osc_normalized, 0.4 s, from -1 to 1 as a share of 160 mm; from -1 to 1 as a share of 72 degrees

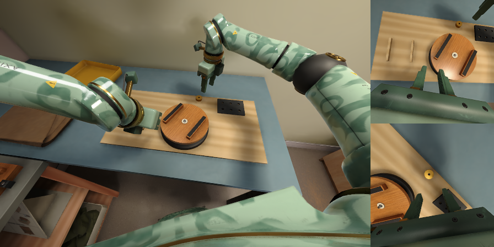R 595 -222 110, 0 0 -100, 59 -80 0, 50. L 436 29 149, 43 -25 -87, -50 -87 0, 29. Camera 161 -17 501, 55 -13 -82, -23 -97 0

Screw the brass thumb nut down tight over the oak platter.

[0.135, 0.131, -0.292, 0.003, 0.004, 0.208, 0.10, 0.047, 0.611, 0.070, -0.001, 0.002, 0.138, 0.48]
